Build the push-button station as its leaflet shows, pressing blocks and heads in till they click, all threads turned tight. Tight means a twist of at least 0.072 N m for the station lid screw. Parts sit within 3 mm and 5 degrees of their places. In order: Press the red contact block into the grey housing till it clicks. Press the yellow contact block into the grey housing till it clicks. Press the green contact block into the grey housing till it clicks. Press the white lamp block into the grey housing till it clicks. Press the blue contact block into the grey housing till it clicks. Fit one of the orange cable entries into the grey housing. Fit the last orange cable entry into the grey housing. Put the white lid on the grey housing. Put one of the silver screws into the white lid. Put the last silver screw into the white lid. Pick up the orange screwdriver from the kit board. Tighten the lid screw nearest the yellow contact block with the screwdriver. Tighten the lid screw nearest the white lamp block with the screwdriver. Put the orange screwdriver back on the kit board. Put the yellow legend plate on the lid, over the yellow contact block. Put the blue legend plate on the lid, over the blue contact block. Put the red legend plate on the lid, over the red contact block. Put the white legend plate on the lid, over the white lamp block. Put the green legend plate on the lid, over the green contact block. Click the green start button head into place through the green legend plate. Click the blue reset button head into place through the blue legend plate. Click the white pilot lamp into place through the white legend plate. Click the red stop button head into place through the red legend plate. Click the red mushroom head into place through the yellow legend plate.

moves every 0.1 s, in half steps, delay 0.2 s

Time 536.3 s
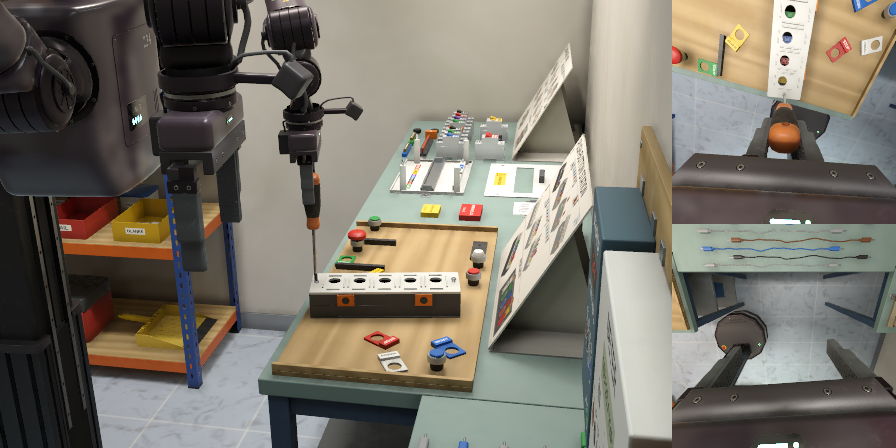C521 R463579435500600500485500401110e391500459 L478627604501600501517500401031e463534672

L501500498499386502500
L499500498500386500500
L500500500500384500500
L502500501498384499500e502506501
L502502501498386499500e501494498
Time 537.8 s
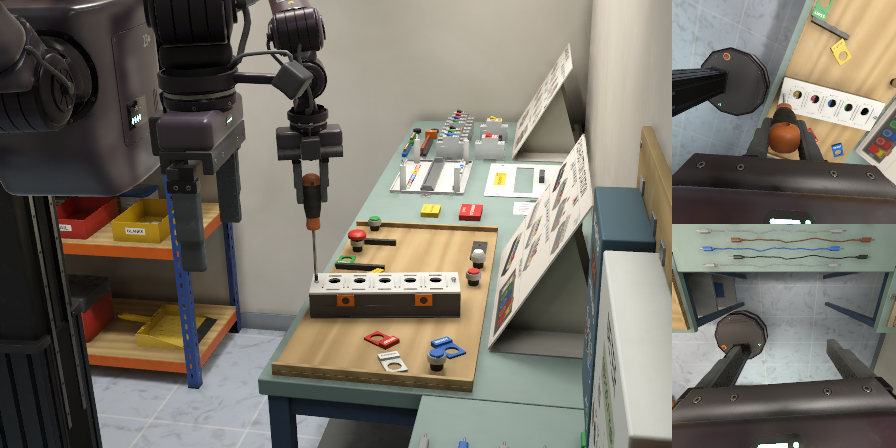C521 R463579434500600500485500401110e391500459 L479628603500600501598500478031e464535671

L494506507499610502500e496488499
L494506507500610500500
L494506507500612500500
L495506509502612501500
L495506509502610501500e498494499
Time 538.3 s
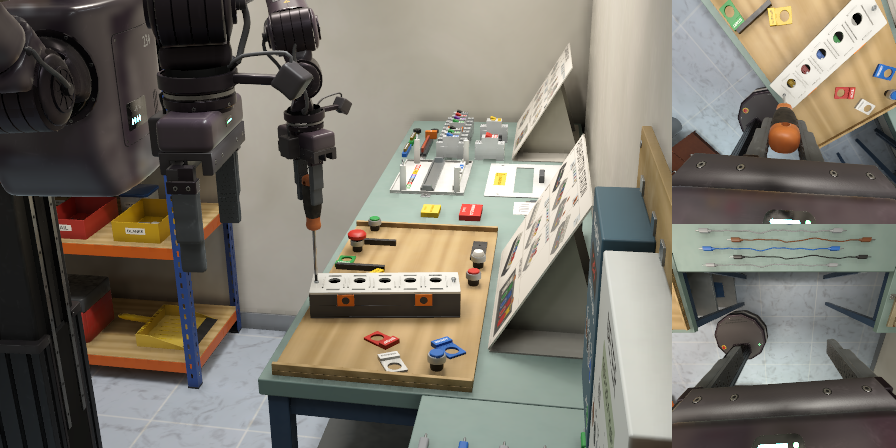C521 R463579434500600500485500401110e391500459 L478628604501600500531500405030e463533671

L497506510501610502500e498492499
L497506510501610502500e498492499
L499506510502610501500e499494498
L500506508502610501500e501494496
L500510506502612501500e506496493
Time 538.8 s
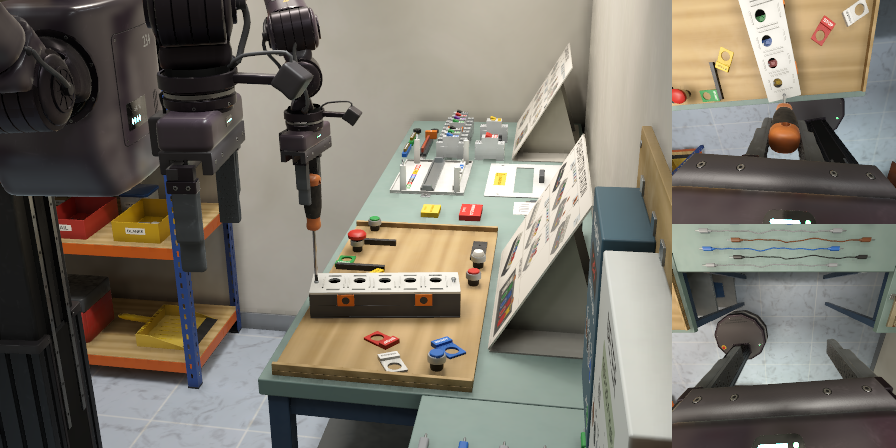C521 R463579434500600500485500401110e391500459 L478628605501600499443500418031e461531673

L500512506502612501500e507496491
L502516507502610501500e509512498
L502522507502608501500
L502524507502594501500
L500528506500580500500
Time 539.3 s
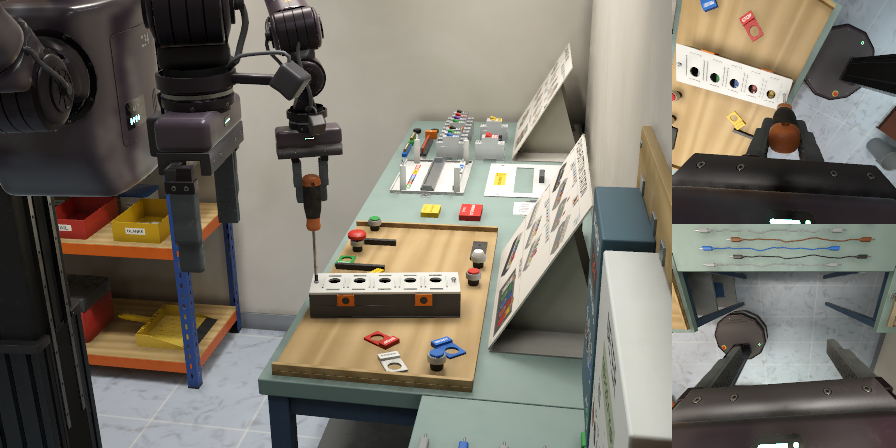C521 R463579434500600500485500401110e391500459 L479628605500600499400500507031e461531672

L500528506500576500500
L501528504500574500500
L501528504502574501500e514500487
L499526504501570498500e510496486
L498518506501544498500
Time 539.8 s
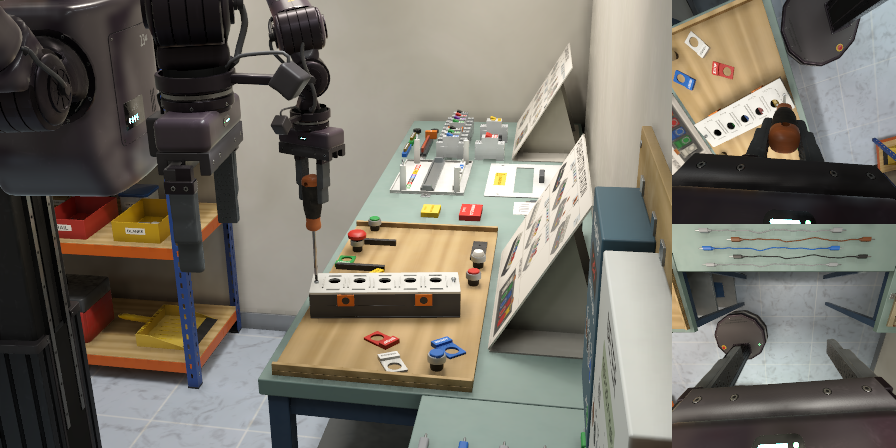C521 R463579434500600500485500401110e391500459 L480628605499600499429500571031e462530671

L498508506
L498506506501508498500
L496506505501510498500
hold
hold
